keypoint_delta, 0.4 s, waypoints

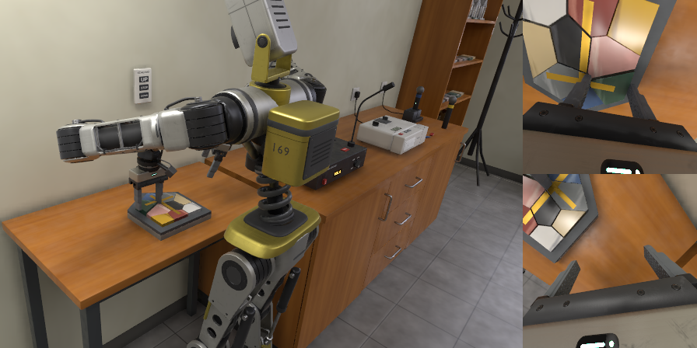R -121 564 1283, -32 94 11, -27 -20 94, 110. L -283 651 1130, -1 100 -1, -65 -1 -76, 62. Base. Camera 1502, 5 41 91, 99 -11 0

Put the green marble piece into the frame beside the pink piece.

R500500500 L500499500491501488509501512 B499500500
